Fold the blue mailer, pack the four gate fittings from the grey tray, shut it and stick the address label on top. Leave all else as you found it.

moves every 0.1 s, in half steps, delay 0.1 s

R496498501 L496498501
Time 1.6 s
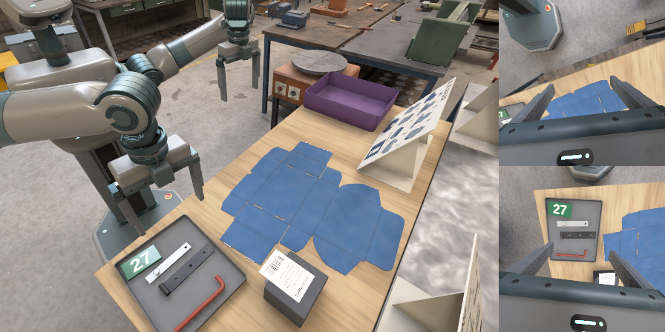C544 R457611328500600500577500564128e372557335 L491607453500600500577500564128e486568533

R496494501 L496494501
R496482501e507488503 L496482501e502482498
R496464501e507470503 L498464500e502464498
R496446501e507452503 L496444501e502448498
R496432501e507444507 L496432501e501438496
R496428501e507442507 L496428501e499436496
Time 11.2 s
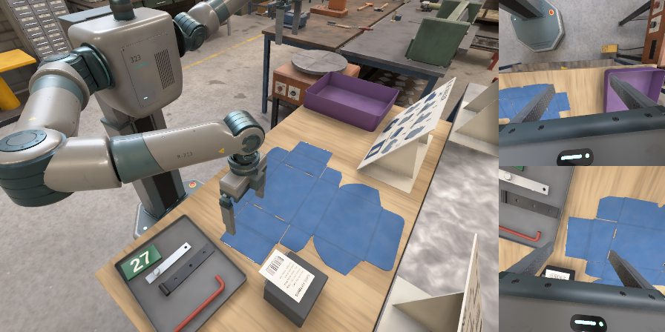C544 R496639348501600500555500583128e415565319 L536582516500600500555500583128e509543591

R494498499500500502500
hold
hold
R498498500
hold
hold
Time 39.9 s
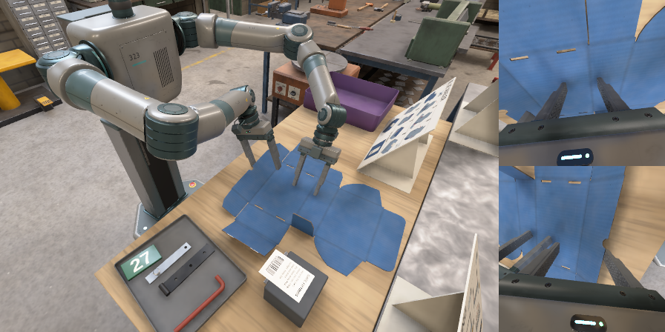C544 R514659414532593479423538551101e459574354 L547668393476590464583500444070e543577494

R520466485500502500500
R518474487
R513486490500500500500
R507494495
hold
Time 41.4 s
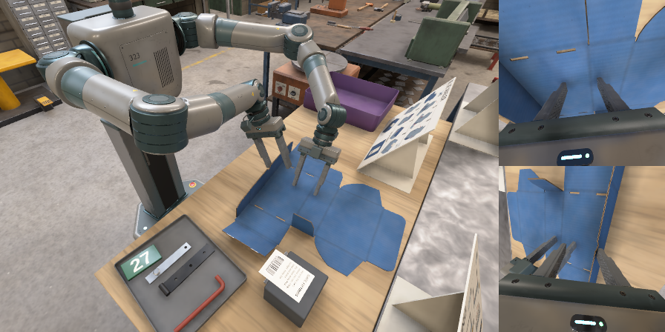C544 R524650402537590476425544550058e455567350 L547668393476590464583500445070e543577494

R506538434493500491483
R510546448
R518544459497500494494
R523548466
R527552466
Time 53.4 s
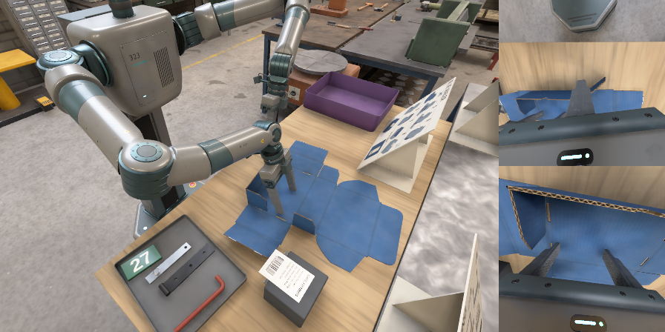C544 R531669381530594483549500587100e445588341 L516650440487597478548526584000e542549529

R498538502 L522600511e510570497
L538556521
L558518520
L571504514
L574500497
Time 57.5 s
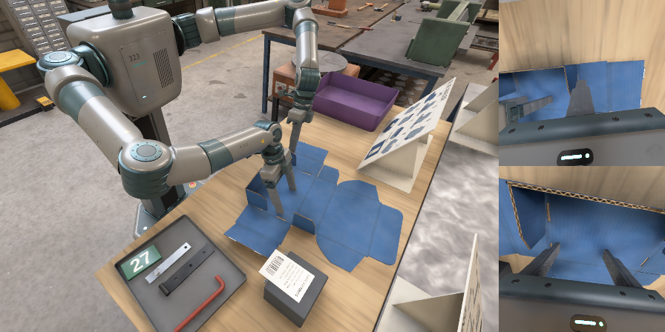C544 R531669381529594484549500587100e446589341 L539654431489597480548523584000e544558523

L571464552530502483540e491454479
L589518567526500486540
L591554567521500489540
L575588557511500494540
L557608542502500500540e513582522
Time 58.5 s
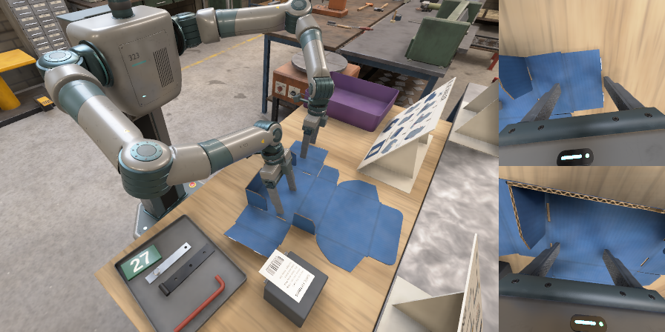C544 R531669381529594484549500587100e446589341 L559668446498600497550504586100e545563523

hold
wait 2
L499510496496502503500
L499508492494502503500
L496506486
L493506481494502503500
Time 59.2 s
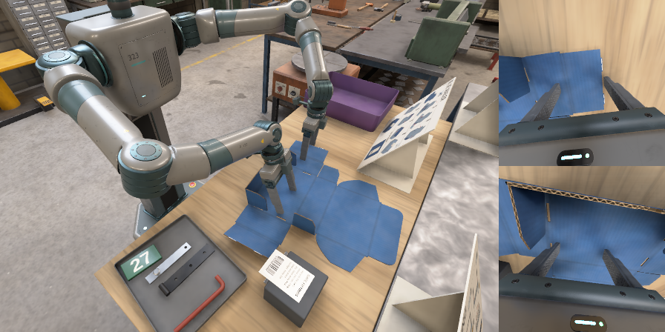C544 R531669381529594484549500587100e446589341 L559670446499600497550503587101e545565522

L491502481
L493498481492502503500
L494488487491502505500
L494476487489500506500
L494460485483500509500
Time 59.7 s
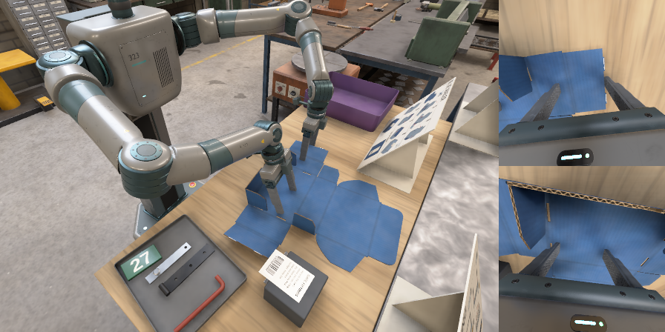C544 R531669381529594484549500587100e446589341 L559669445498600496550505586102e545565522

L491446479477500512500
L486438474474502514500
L480432465470502517500e495496545
L475434457468502519500e494496541
L472436448467500519500
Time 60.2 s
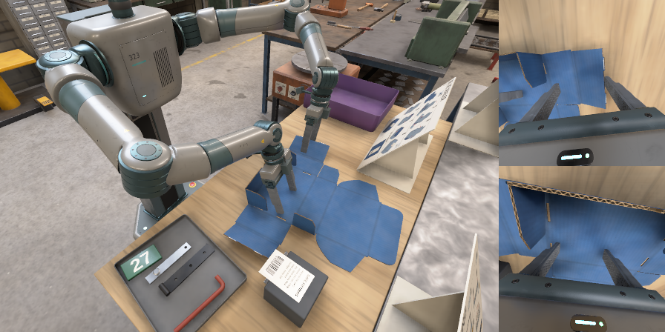C544 R531669381529594484549500587100e446589341 L557658443491598483549519585103e544563530

L466446438467500519500
L464458435467502519500
L470478448474502516500
hold
hold
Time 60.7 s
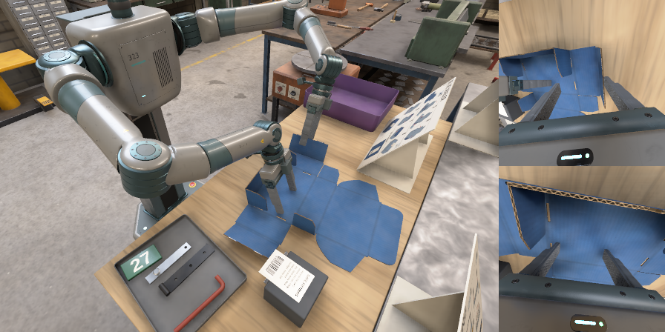C544 R531669381529594483549500587100e446589341 L552647435481593467547538580100e544563535

hold
L497514490
hold
L503518504498500500500
L515526522507500495500
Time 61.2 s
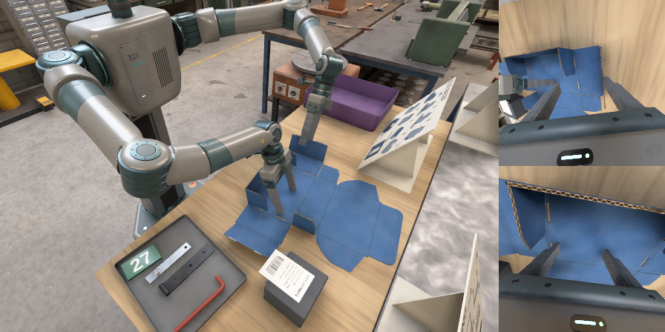C544 R531669381529594483549500587100e446589341 L552646434480592466546540579100e544564535

L525528533517502489500
L531518530524502486500
L542506500524502484500e504470445
L559500463520500487500e507478410
L572502430515500490500e507490384
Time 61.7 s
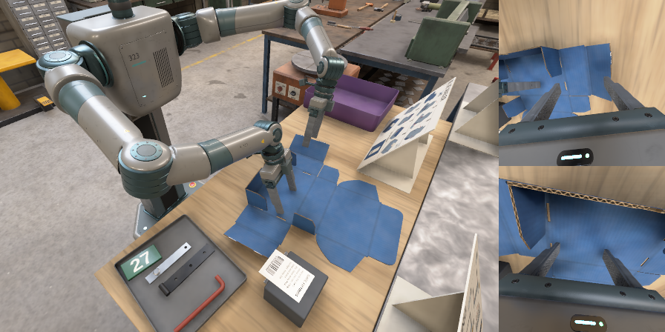C544 R531669381529594484549500587100e446589341 L558650438488597479549525583100e544561532

L580506411513500492500
L575522406513500492500
L561544408515500490500
L536572420516500487500
L512596433518500487500
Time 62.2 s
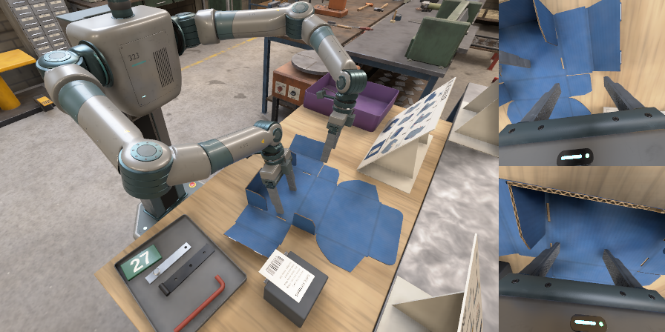C544 R531669381529594484549500587100e446589341 L572654421493599489550513585100e545563506

L499590454514500488500e482542406
L496562472e487526441
Le494512475
hold
hold
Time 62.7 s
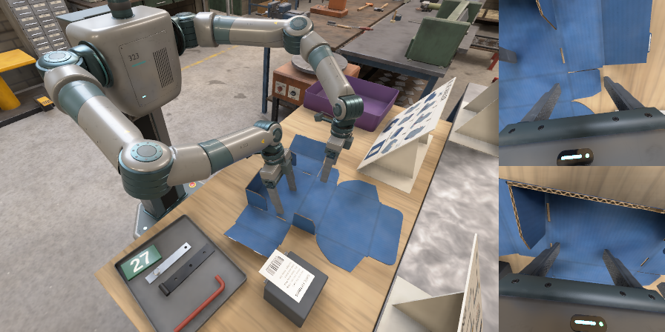C544 R531669381529594484549500587100e446589341 L572667413498600497551504586100e542570489

hold
hold
L502512500500498502500
L502522500
L502524498499498504500
L499516492
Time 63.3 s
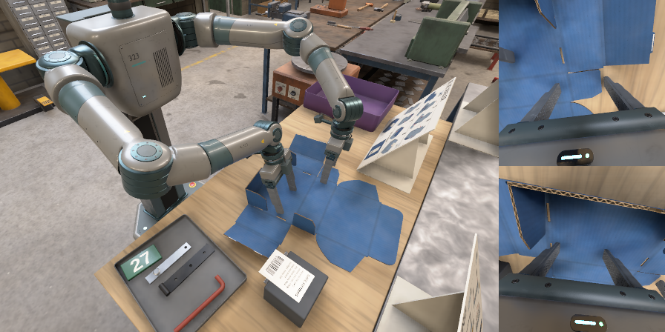C544 R531669381529594484549500587100e446589341 L572669413498600496550504586100e542571488

L496508488
L492504485498500500500
L492500485
L494496489496500503500
L497484492493500505500
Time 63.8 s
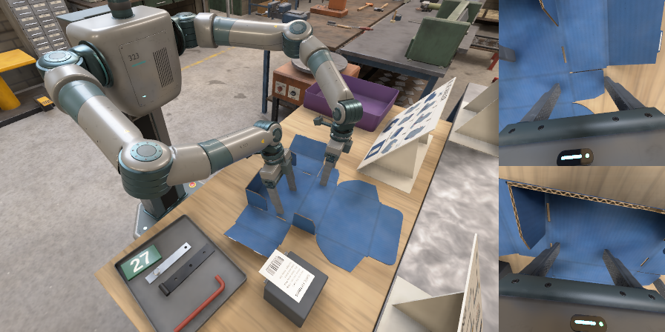C544 R531669381529594484549500587100e446589341 L572670412498600496550505587101e541573487

L495468491489500508500
L494454487483500509500
L491444483479502511500e509482533
L488440477476502514500
L483438470474500516500
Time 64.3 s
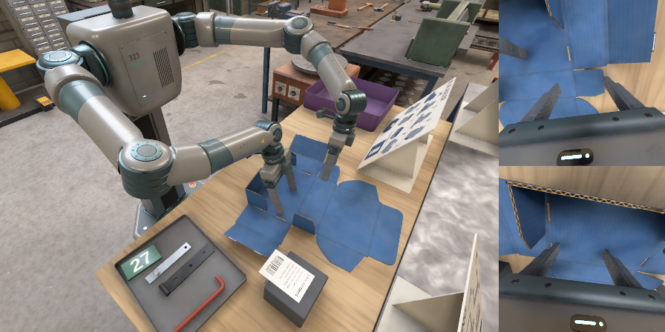C544 R531669381529594484549500587100e446589341 L571662411493599488549514586102e543571492

L480440463472500516500
L475446457470500517500
L472456450470500517500
L470470446470502517500
L467488440476502516500
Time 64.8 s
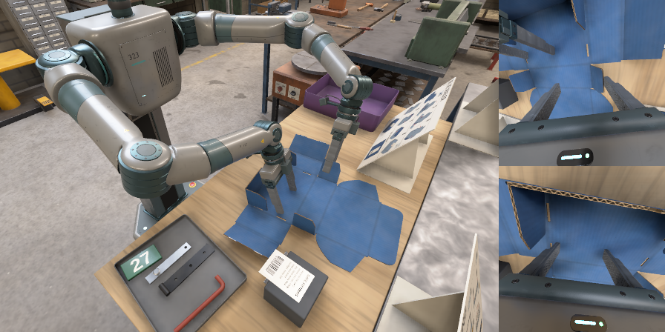C544 R531669381529594484549500587100e446589341 L568650404483594471547534582100e544569499

L469498442481500511500e498522486
L467510444487500508500e494520477
L470520448489500506500e494526475
L473528454489500506500e496532472
L478534459489500506500
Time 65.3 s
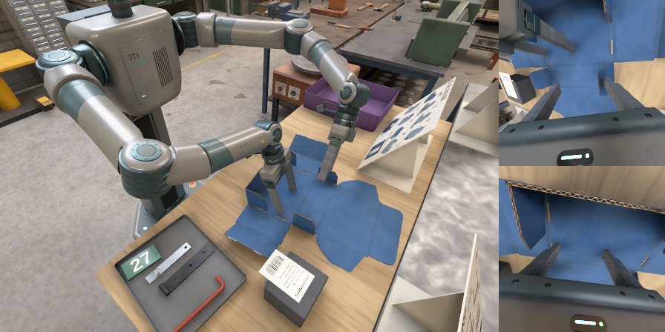C544 R531669381529594484549500587100e446589341 L561651393477589461545546577100e544573496

L481540467
L486542474
L489538479
L494532487
L497522492
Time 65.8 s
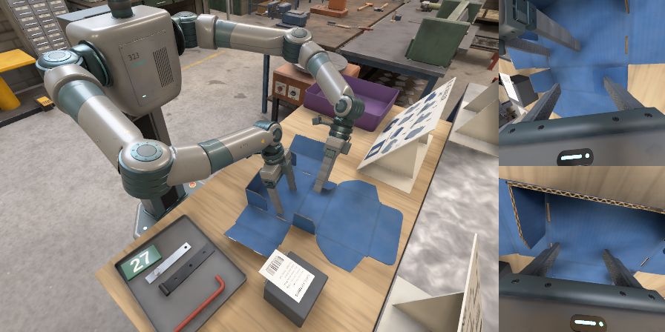C544 R531669381529594484549500587100e446589341 L558658387475587457544550575100e542580492

hold
L500506498
hold
hold
L505486505509498493500
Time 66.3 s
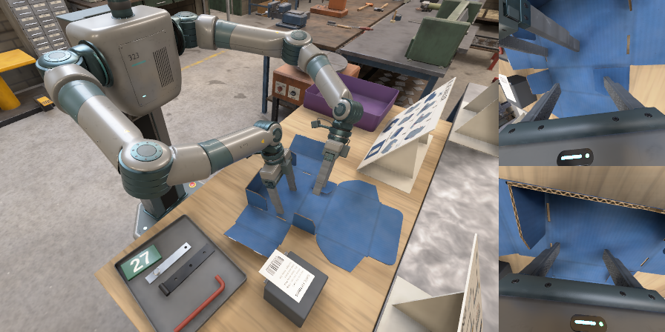C544 R531669381529594484549500587100e446589341 L557660386475587457544550575100e542581491

L514472512519496481500
L526468522530496471500
L537478531533496467500e488420461
L544496538533496465500e487436457
L551510543531496465500e486450464
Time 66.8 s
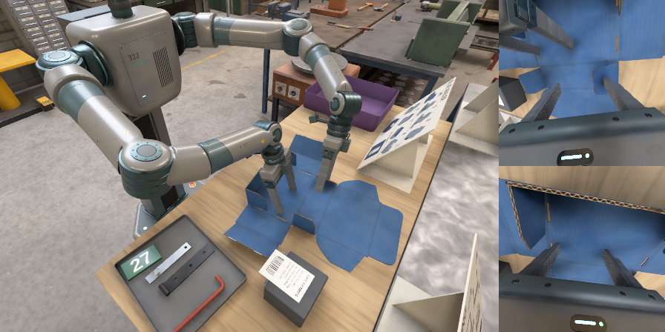C544 R531669381529594484549500587100e446589341 L561656390490595471548530582100e542571488

L557520554529496465500e490466475
L560524564525498468460e494474489
L554524561520498475460
L542518550515500481460
L527512530509500491466
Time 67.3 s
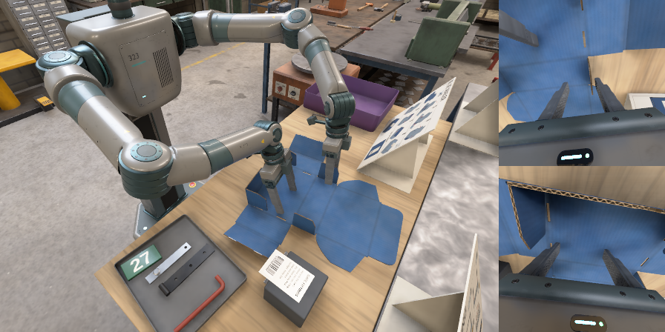C544 R531669381529594484549500587100e446589341 L571660401512599489550504587047e540563484

L515506516
hold
hold
hold
L502502500500500500494
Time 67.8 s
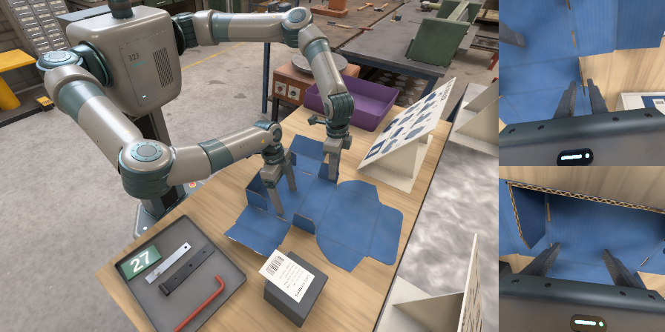C544 R531669381529594484549500587100e446589341 L574661404515599491550500587026e540563485

hold
L502502500500500500494
hold
L500500500500500500495
hold
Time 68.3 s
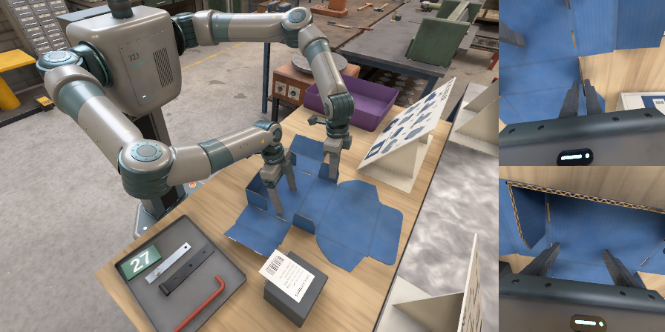C544 R531669381529594484549500587100e446589341 L574661404515599491550500587009e540563485

L500500500500500500497
L502500500500500498500
L498496502494500489497
L495490505489498479500
L489484510483500470500e507460545
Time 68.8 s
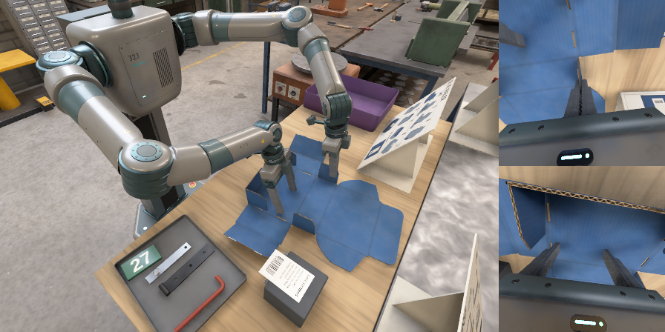C544 R531669381529594484549500587100e446589341 L574660404518598490550500587002e540562485

L482482515480500465504e510470555
L476480518478500463500e513488561
L471482521478500463500e515512560
L465484522478500465500e514522554
L461486524481500467500
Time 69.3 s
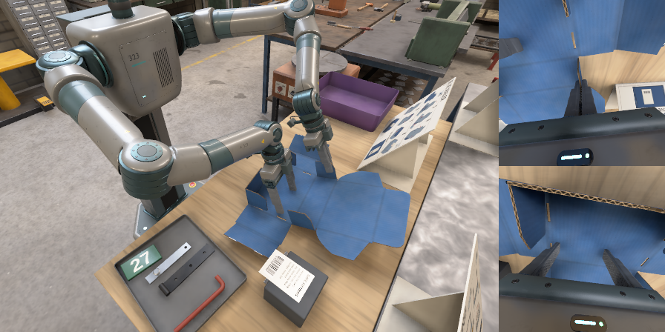C544 R531669381529594484549500587100e446588341 L570656406544586475550499587002e542557496

L455490525484500474500
L451496526489500483500
L447504526500502500500
L446512528508502515500e499488504
L446522530519502530500
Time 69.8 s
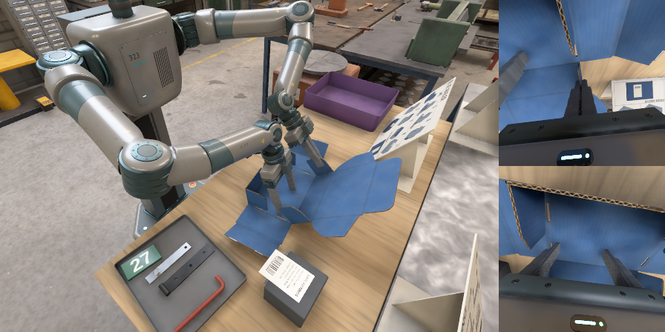C544 R531669382529594484548500588100e446588341 L563654411558575467549500587003e544562503

L446530530524500539500
L446538528527500546500
L450542528527502546500
L461548520522502539500e498502484
L474552514517502530500e499514482
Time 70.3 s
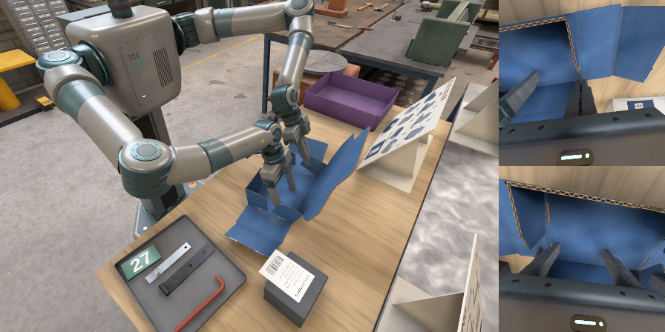C544 R531669382529594484548500588100e446589341 L553659416538590479549500587003e543557503

L481556509e502526484
L490556503e502530486
L496546501
hold
L504524497
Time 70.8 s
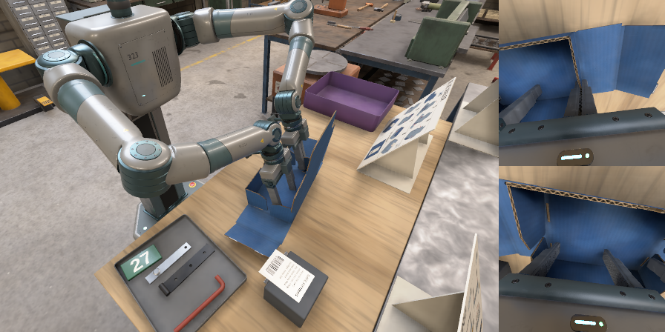C544 R531669382530594484548500588100e446589341 L550666418530594483549500587003e543560501

hold
L505516495503502504500
hold
hold
hold
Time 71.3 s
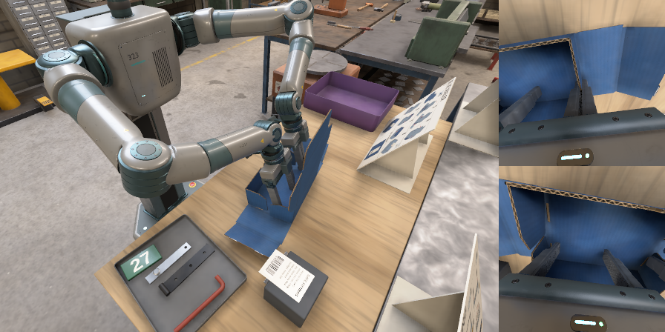C544 R531669382529594484548500587100e446589341 L549667418529594484549500587003e543560500

R490484500500502498500 L506514497500502502490
R484432500499502492500e482458476
R476378500498502488500e475432467
R469342493496502484500e466414461 L496510503503500504500
R447362468495500483500e437426443
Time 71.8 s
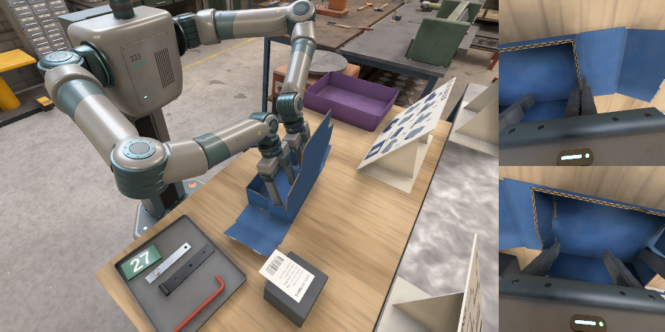C544 R529658381533593483549498587100e444584338 L551667417529594483550500587002e544560501

R425402432495500483500e406446427
R407448397496500484500
R399478378496502484460
R395498370496502486460
R395504370496500486460e329516429
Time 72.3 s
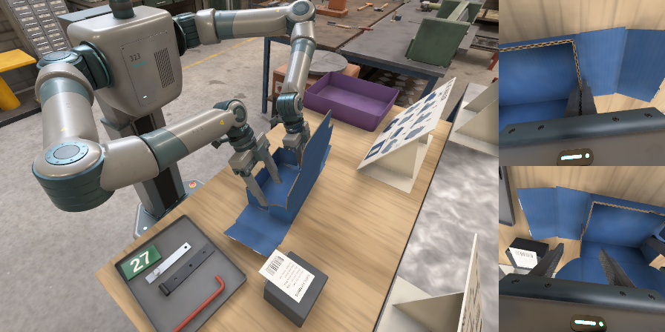C544 R513642365544587479549496587067e424574324 L551667417529594483550500587002e544560501

R395506370496500486460e325514442
R398510372496500486460e323514454
R408538388496500486480e346524471
R428568410496500488500
R455608444
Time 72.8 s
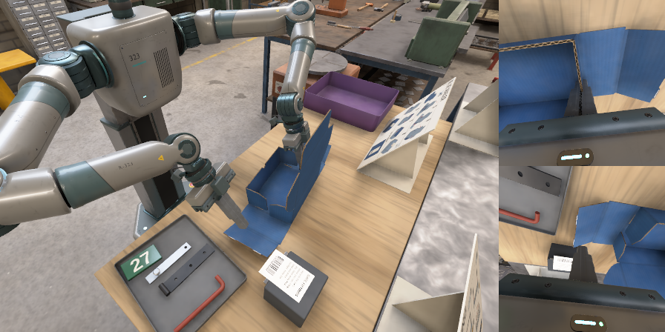C544 R494645339553582477549493587000e389577311 L551667417529594483550500587002e544560501

R480630475
R495606495
R498562502
hold
R498504502
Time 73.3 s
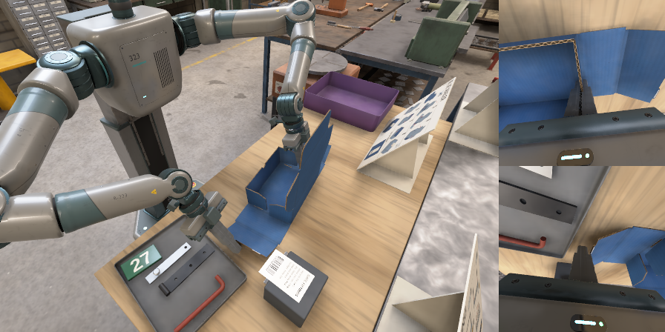C544 R490665334554581477548492587000e381588311 L550667417529594483550500587002e544560501

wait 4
R501498504
hold
hold
R498498502
hold
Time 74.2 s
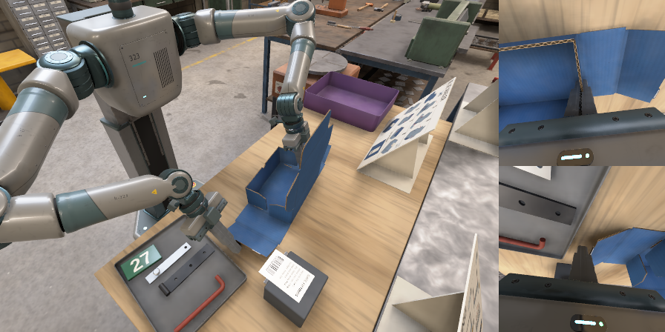C544 R490665334554581477548492587000e381589311 L550667417529594483550500587002e544560500

hold
R502488526509506495500
R507480549519508489500
R516480562528508484500
R524488563532504481500
R530496562532500481500
